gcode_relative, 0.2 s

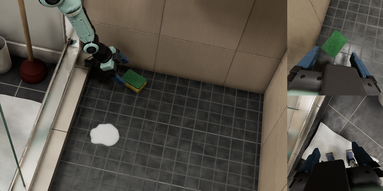R 298 0 313, 0 0 -100, 0 -100 0, 94. L 175 688 180, 30 51 -80, 77 -63 -11, 94. Camera 1151 -13 1766, -43 37 -82, 55 83 8

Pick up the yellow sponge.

T2 G91 G1 X7.1 Y14.0 Z-2.1 A2.6 B-5.4 C6.1 S94.0
